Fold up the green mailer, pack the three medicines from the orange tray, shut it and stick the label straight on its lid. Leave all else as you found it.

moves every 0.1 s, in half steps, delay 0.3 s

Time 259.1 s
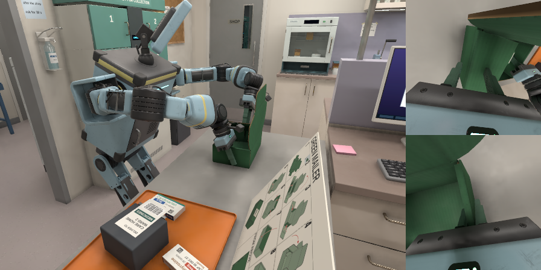C523 R532624464537592484460500408009e460549420 L551604517483590460464457417050e532557613

L498542495512498468500
L503542497510496463500
L508542496509494459500e501490479
L516538497509494459500e502490473
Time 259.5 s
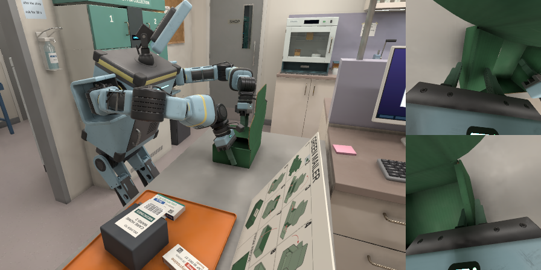C523 R532624464537592484460500408009e460549420 L550611514500596473459475412050e534554605

L524532498509494465500e502494473
L530526500506494472500
L523516502504496484500
L510506502502498494500
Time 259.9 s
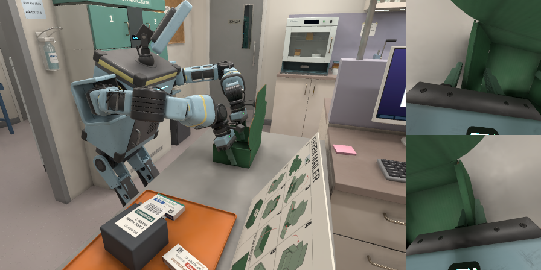C523 R532624464537592484460500408009e460549420 L551619513529593480458494410050e534552601

hold
hold
L505500508500500500460
L507502515500500500460
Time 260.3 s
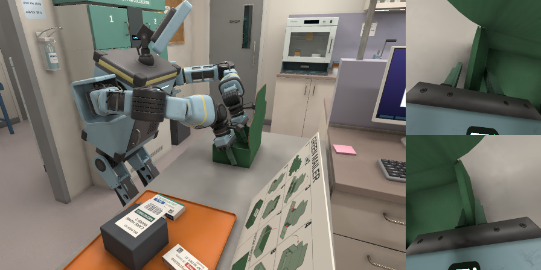C523 R532623464537592484460500408009e460549420 L555621513539591483460500409050e534552598

L506502513500500500460
L505502508500498500470
L503504503
L499506497
